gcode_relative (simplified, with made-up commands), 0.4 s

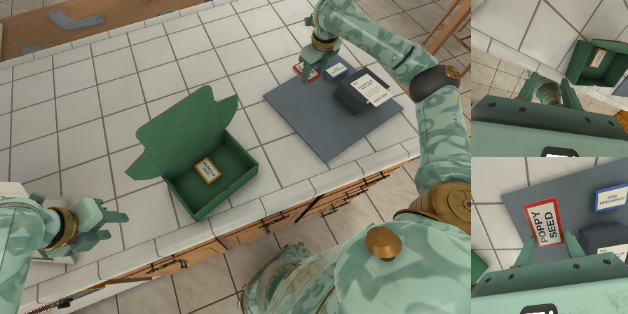R 525 -442 1043, 1 0 -100, -12 -99 0, 51. L 493 260 1102, 1 -26 -97, 0 -97 26, 45. Base. Camera 230 85 1648, 35 -24 -91, -64 -77 -5

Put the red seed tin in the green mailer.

T1 G91 G1 X-28.0 Y111.5 Z7.9 A-0.1 B-0.2 C1.8 S40.4
